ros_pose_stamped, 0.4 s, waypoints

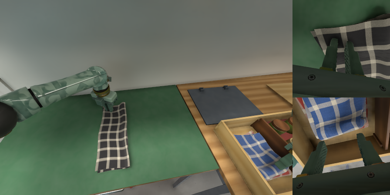R 202 -464 100, -11 -1 -99, -3 -100 2, 54. L 586 110 15, 1 0 -100, -50 -86 0, 14. Base. Head -10 46. Camera 180 -15 492, 68 -12 -72, -17 -98 0
right_pose: {position: {x: 0.2020, y: -0.4639, z: 0.1002}, orientation: {x: 0.998, y: -0.015, z: -0.056, w: 0.007}}
right_gripper: {position: 0.0540}
left_pose: {position: {x: 0.5863, y: 0.1104, z: 0.0147}, orientation: {x: 0.966, y: -0.260, z: 0.003, w: 0.000}}
left_gripper: {position: 0.0140}
base: {forward: 0.0000, left: 0.0000, turn_left: 0.000}
head: {pan: -0.176, tilt: 0.802}

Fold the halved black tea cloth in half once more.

right_pose: {position: {x: 0.2026, y: -0.4631, z: 0.1048}, orientation: {x: 0.998, y: -0.014, z: -0.057, w: 0.007}}
left_pose: {position: {x: 0.5860, y: 0.1149, z: 0.0132}, orientation: {x: 0.966, y: -0.259, z: 0.001, w: 0.000}}
left_gripper: {position: 0.0141}
base: {forward: 0.0000, left: 0.0001, turn_left: 0.000}
